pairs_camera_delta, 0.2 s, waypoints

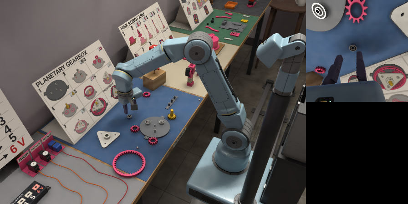R -118 38 1311, 1 78 62, -77 40 -50, 36. Base. Camera 900, -1 -78 -62

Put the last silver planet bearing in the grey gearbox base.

position x=+0 y=+6 z=+5 | base forward=+0 left=+0 turn_left=+0.0
